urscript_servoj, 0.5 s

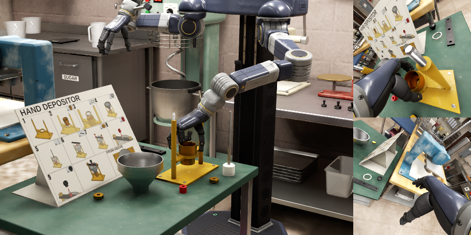R joints 61 95 -62 108 76 -89 46, 483 -239 1124, 0 0 -100, 100 0 0, 96, tips 15 -12 123, 21 106 124, 4 106 125, -13 107 122, -28 104 102. L joints 47 75 -91 58 104 -53 -46, 616 256 869, -1 -1 -100, -67 74 0, 72, tips 15 -3 125, 24 -90 126, 6 -90 126, -10 -41 62, -22 -40 57. Torso joints 575. Base. Camera 1849 1377 1419, -70 -66 -26, -69 73 0
servoj([1.0704, 1.6650, -1.0875, 1.8895, 1.3351, -1.5532, 0.7964]) # right
rq_move(0) # right
set_thumb([0.015, -0.012, 0.123]) # right
set_index([0.021, 0.106, 0.124]) # right
set_middle([0.004, 0.106, 0.125]) # right
set_ring([-0.013, 0.107, 0.122]) # right
set_little([-0.028, 0.104, 0.102]) # right
servoj([0.8198, 1.3104, -1.5875, 1.0200, 1.8154, -0.9245, -0.7996]) # left
rq_move(63) # left
set_thumb([0.015, -0.003, 0.125]) # left
set_index([0.024, -0.090, 0.126]) # left
set_middle([0.006, -0.090, 0.126]) # left
set_ring([-0.010, -0.041, 0.062]) # left
set_little([-0.022, -0.040, 0.057]) # left
set_torso([0.575])
set_base([0.000, 0.000, 0.0000])

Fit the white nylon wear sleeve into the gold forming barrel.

servoj([0.8332, 1.3647, -1.5547, 1.0618, 1.8140, -0.9737, -0.7483]) # left
set_index([0.023, -0.090, 0.126]) # left
set_ring([-0.010, -0.041, 0.066]) # left
set_little([-0.021, -0.039, 0.059]) # left
